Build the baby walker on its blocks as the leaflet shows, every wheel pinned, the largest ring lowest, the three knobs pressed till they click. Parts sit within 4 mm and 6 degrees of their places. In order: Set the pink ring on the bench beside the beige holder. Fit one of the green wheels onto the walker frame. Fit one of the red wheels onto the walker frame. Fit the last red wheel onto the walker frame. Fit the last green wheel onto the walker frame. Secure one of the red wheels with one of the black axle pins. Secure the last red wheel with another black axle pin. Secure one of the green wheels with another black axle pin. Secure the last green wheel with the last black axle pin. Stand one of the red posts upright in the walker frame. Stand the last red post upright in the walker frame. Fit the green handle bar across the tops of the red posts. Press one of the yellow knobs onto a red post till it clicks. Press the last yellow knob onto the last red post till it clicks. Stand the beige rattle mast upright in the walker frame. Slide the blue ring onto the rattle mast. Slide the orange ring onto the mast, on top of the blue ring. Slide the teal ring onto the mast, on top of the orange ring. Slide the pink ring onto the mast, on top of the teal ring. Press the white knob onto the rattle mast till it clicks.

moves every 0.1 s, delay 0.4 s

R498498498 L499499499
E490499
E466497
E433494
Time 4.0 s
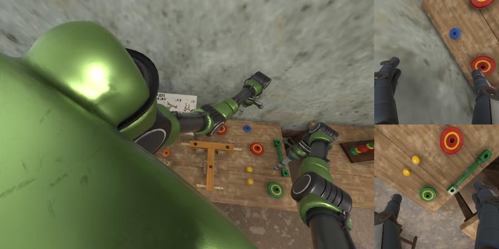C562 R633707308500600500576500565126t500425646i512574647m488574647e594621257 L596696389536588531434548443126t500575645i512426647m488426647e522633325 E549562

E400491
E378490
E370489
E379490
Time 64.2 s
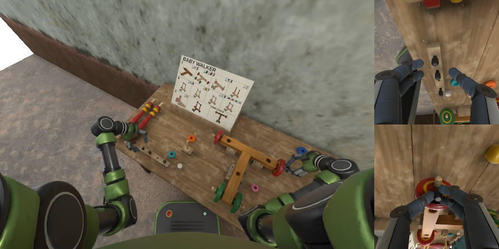C558 R625687307473596508472500404006t500488645i512512646m488511646e562659248 L439692340525596484569494572038t500527645i512472647m488473647e442658257 E500557

L500504499t500496499i500504499m500503499
L500504498t500500501i500502500m500502500
L500504498t500499500m500501500
L500504499t500496499i500503500m500503500
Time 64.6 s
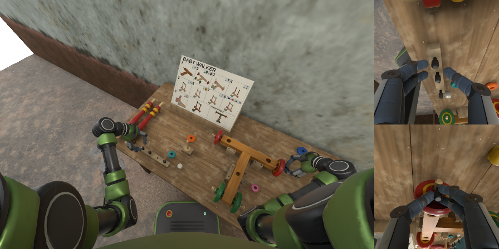C558 R625689307473596508472500404006t500488645i512512646m488511646e561659248 L439694339525596484569494572025t500520645i512478646m488479646e442658256 E500557

L500504499t500499500i500500501m500500501
L500503499t500497499i500502499m500502499
L500503499t500503501i500499500m500499500
L500503499
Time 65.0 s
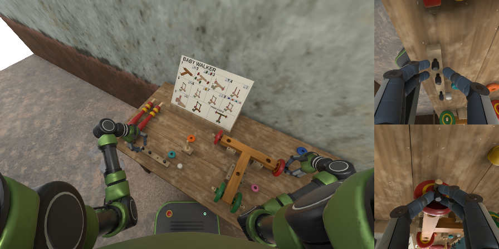C558 R625690307473596508472500404006t500488645i512512646m488511646e561659248 L439696339525596484569494572021t500519645i512481646m488481646e443658256 E500557

L500503499i500499501m500499501
L500503499
L500503499
L500503499
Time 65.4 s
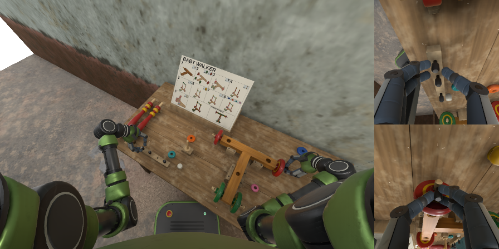C558 R625690307473596508472500404006t500488645i512512646m488511646e561659248 L439697339525596484569494572021t500519645i512481646m488481646e443658255 E500557

hold
hold
hold
R500499499t500506498i500495498m500495499 L501501499t500496500i500505500m500504500
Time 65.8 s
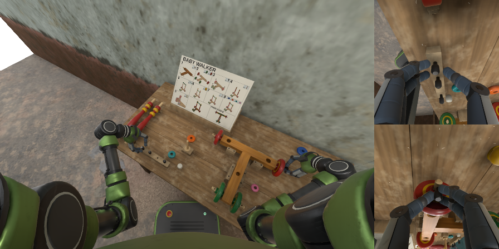C558 R625690307473596508472500404006t500488645i512512646m488511646e561659248 L439698339525596484569494572023t500520645i512480647m488481647e443658255 E500557

R500498499t500502499i500498499m500498499 L501501499499499499500t500495500m500505500
Rt500499500i500501500m500501500 L501501499t500495500i500506500m500505500
R500497499t500498500i500502500m500502500 Lt500495500i500506500m500505500
R502490499499499500500t500497500i500503500m500503500 Lt500495500i500506500m500505500
R503481498499498500500t500497500i500503500 Lt500495500i500506500m500505500
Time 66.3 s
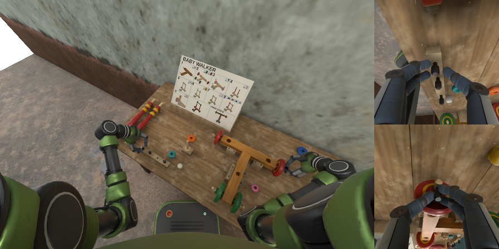C558 R625689307473596508472500404007t500488645i512512646m488511647e561659248 L440699339525595484569494573017t500518645i512484647m488483647e443658255 E500557

R501475499499496501500 Lt500501500i500501499m500506500
R495474499500494502500t500498500i500501500m500501500 L500499499t500497499i500504498m500503499
R486476501499493502500m500501500 L500492499t500493497i500506497m500504498
R476478503499492502500 L500485499
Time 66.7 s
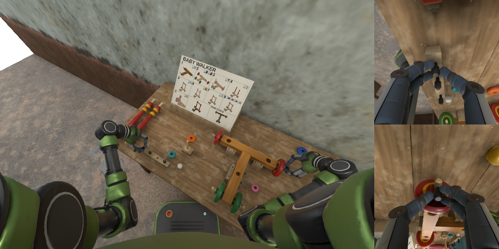C558 R626686307473596507473500404013t500485646i512515647m488514647e563659249 L440699339526595484568494573009t500513646i512488648m488488647e443658255 E500557

R463482506499490503500 L500479499
R452485508499487503500 L501479499m500504498
R443490509499486504500 L505481501500501501500
R439494510499485503500 L511484502500502501500
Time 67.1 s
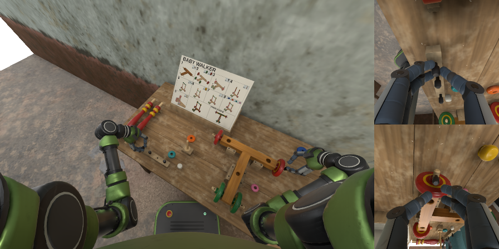C558 R622678307471596504481498402015t500483646i512516647m488515647e565658250 L440697339526595484568494573007t500513646i512489647m488489647e443658255 E500557

R436498510499484504500 L524486505500503501500
R436501511499484503500 L536486508499503501500
R436504510500484503500 L550487511499504501500
R436507510500485503500 L558489512499504501500
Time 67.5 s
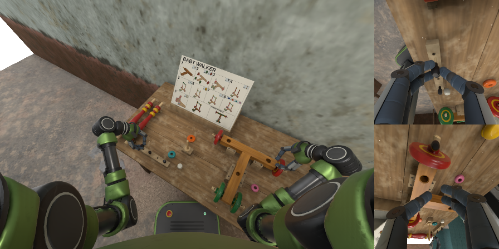C558 R603674311467594497497496400016t500483646i512516647m488515647e560659248 L442690339525595483569495572007t500513645i512489647m488489647e443658257 E500557

R436509508501485503500 L564490513500505501500
R436511508502485503500 L565490513500504501500t500493497i500506498m500505498
R436514506502485502500 L566489513500504501500i500507498m500506498
R436516504503486502500 L565489513500504501500t500492496i500507497m500506497
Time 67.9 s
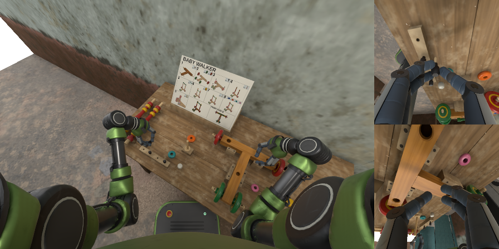C558 R580675314466593489517495402016t500483646i512516647m488515647e554659242 L457686343522596481572497569007t500513645i512489647m488489647e444658260 E500557

R437519501503486502500 L565488512500504500500t500492497
R438521498504487503500 L565486511500504500500m500507497
R438523495505487503500 L565487510500504500500
R439523492506488503500 L565489510500504500500
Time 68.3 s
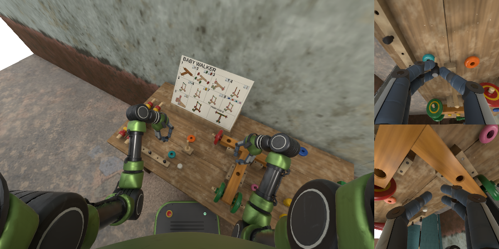C558 R557679317467593484536497407016t500483646i512516647m488515647e552658234 L481682348519596479576499565006t500512645i512489647m488489647e449656267 E500557

R443521491506489502500 L566492509500504500500
R448517493506491502500 L566494509500503500500
R458512495505493502500 L566498509500503500500
R468507498504495502500 L563501508500503499500
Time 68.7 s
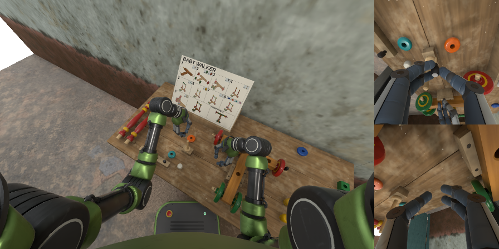C558 R535687316467593483551502414016t500483646i512516647m488515647e555657226 L504678352517596478579500561006t500512645i512489647m488489646e456653276 E500557

R481503499 L556504507
L546506505501502499500
L531508503
R499500499 L518509501
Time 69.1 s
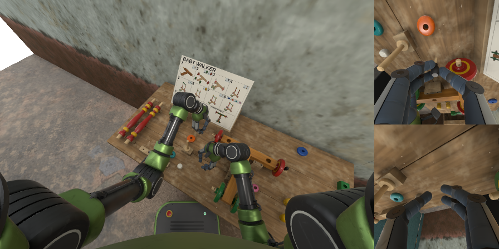C558 R519692314468593485559508420016t500483646i512516647m488515647e560656223 L528677356515596476582501557006t500512645i512489647m488489646e467648285 E500557

L508506501t500494498i500506498m500506498
Lt500495498i500505498m500505498
hold
hold
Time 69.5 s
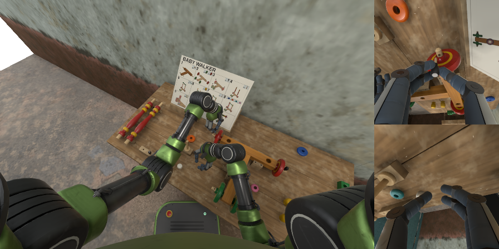C558 R517692314467593486560509420016t500483646i512516647m488515647e561656223 L541680357515596476583500556006t500512645i512489647m488489646e473644289 E500557

hold
hold
hold
L498499499
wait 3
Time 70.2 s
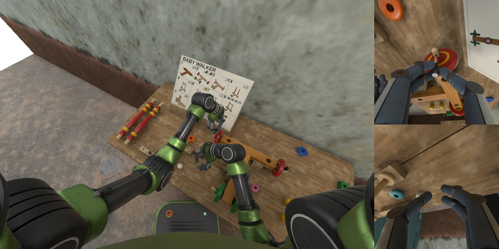C558 R517693314467593486560509420016t500483646i512516647m488515647e561656223 L542681358516596477583500556007t500512645i512489647m488489646e473644289 E500557

L500503499
L501506499
L501508499
L500507499
L499506500
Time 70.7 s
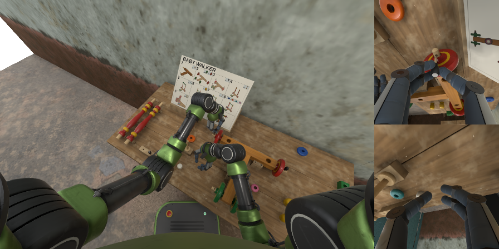C558 R517693314467593486560509420016t500483646i512516647m488515647e561656223 L541681358516596477583500556007t500512645i512489647m488489646e473644289 E500557

L499505499
L499506499
L500506499
L500507499
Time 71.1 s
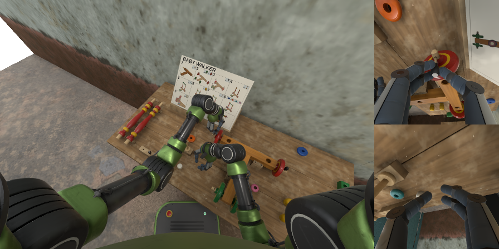C558 R517693314467593486560509420016t500483646i512516647m488515647e561656223 L542684358516596477583500556007t500512645i512489647m488489646e473644288 E500557

L500507499
L499508499
L499507499
L499505499
